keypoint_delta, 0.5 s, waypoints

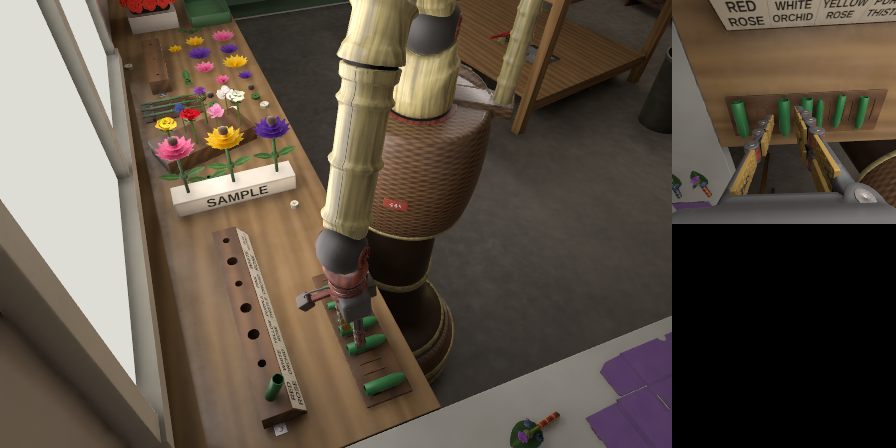R 40 835 483, 11 99 5, -35 -1 94, 34. Base. Camera 1772, 0 73 68, 100 0 0

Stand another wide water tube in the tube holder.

R494505499513499504512499504 B500500500
